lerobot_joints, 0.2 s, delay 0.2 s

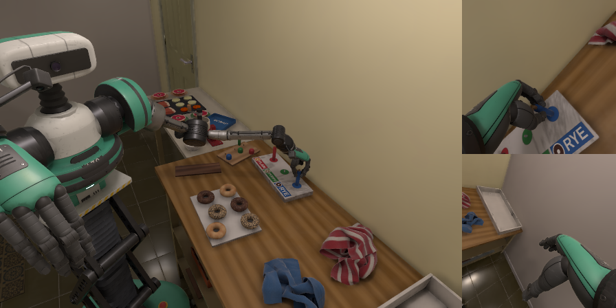R joints -5 132 36 100 117 -71 33, 447 -262 537, 0 0 -100, 100 0 0, 96, tips 15 -12 123, 21 106 124, 4 106 125, -13 107 122, -28 104 102. L joints 25 46 2 66 23 -65 28, 512 624 91, -1 2 -100, -72 -70 0, 7, tips 15 -36 124, 24 -57 125, 6 -59 124, -10 -40 61, -21 -39 55. Torso joints 372. Base. Camera 785 -368 841, -44 71 -55, 85 53 0
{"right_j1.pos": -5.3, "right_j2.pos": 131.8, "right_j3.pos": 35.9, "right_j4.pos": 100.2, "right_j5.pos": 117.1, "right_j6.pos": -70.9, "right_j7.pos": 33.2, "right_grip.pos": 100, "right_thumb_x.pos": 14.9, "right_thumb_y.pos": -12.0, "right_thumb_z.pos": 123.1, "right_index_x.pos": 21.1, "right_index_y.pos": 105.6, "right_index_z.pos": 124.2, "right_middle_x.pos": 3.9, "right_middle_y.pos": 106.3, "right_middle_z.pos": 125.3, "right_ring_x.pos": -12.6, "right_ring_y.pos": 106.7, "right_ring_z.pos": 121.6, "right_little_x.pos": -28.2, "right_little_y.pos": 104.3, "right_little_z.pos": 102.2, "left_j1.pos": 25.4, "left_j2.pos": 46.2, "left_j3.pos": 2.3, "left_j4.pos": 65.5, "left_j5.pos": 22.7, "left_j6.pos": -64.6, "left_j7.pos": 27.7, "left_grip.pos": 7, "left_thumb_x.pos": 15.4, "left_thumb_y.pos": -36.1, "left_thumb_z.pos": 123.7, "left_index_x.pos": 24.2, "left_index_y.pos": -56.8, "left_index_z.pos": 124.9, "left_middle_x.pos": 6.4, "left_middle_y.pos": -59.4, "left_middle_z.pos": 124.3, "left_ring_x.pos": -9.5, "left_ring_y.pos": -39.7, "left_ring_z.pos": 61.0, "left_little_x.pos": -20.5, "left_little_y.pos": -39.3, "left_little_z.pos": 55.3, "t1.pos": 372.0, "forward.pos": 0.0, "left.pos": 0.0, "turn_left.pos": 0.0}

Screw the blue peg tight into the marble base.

{"right_j1.pos": -5.5, "right_j2.pos": 131.9, "right_j3.pos": 35.9, "right_j4.pos": 100.1, "right_j5.pos": 117.1, "right_j6.pos": -70.8, "right_j7.pos": 33.1, "right_grip.pos": 100, "right_thumb_x.pos": 14.9, "right_thumb_y.pos": -12.0, "right_thumb_z.pos": 123.1, "right_index_x.pos": 21.1, "right_index_y.pos": 105.6, "right_index_z.pos": 124.3, "right_middle_x.pos": 3.9, "right_middle_y.pos": 106.3, "right_middle_z.pos": 125.3, "right_ring_x.pos": -12.6, "right_ring_y.pos": 106.7, "right_ring_z.pos": 121.6, "right_little_x.pos": -28.2, "right_little_y.pos": 104.3, "right_little_z.pos": 102.2, "left_j1.pos": 32.5, "left_j2.pos": 50.2, "left_j3.pos": 1.8, "left_j4.pos": 49.4, "left_j5.pos": 57.8, "left_j6.pos": -60.8, "left_j7.pos": -33.5, "left_grip.pos": 0, "left_thumb_x.pos": 16.2, "left_thumb_y.pos": -53.8, "left_thumb_z.pos": 116.8, "left_index_x.pos": 22.2, "left_index_y.pos": -49.8, "left_index_z.pos": 121.9, "left_middle_x.pos": 5.8, "left_middle_y.pos": -52.2, "left_middle_z.pos": 121.1, "left_ring_x.pos": -9.5, "left_ring_y.pos": -40.6, "left_ring_z.pos": 57.4, "left_little_x.pos": -21.0, "left_little_y.pos": -40.3, "left_little_z.pos": 52.1, "t1.pos": 372.0, "forward.pos": 0.1, "left.pos": 0.0, "turn_left.pos": 0.0}
